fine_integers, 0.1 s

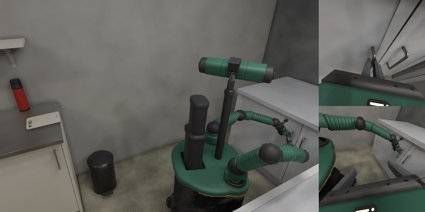R 394 -72 403, 18 83 -53, 94 3 35, 110. L 833 310 181, 75 3 -67, 4 -100 0, 10. Base. Camera -501 -1038 1292, 11 88 -47, 99 -12 0
39430,-7183,40262,-15166,-18884,-11968,11000,83251,30966,18132,-28525,-602,-12789,983,0,0,0

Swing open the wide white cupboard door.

39432,-7191,40257,-15164,-18880,-11971,11000,83092,30881,18142,-28515,-578,-12788,0,-19,9,-1
